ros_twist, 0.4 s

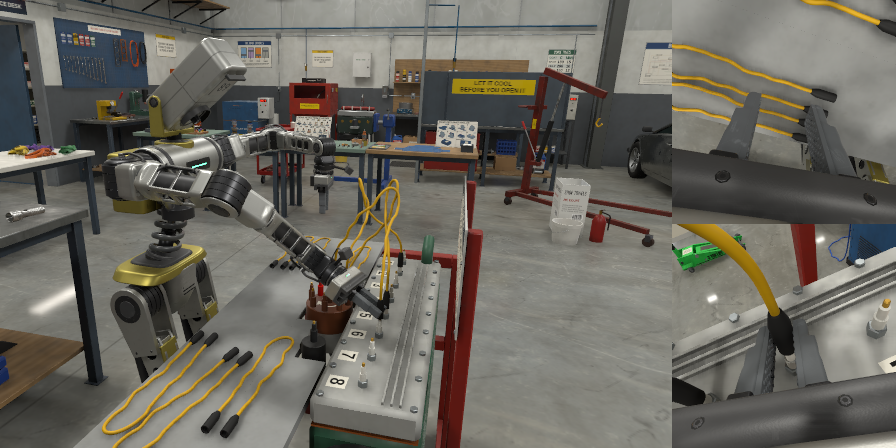R 654 -143 95, 87 -21 -45, -24 -97 0, 17. L 363 360 194, 0 -1 -100, 11 -99 1, 40. Base. Camera 830 -1159 610, -26 92 -28, 96 27 2

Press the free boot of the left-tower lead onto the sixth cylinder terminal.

right_twist: {linear: {x: 0.000, y: 0.000, z: -0.033}, angular: {x: 0.02, y: 0.00, z: 0.00}}
right_gripper: {position: 0.000}
left_twist: {linear: {x: 0.000, y: 0.000, z: 0.000}, angular: {x: 0.00, y: 0.00, z: 0.00}}
left_gripper: {position: 0.040}
cmd_vel: {linear: {x: 0.000, y: 0.000}, angular: {z: 0.000}}
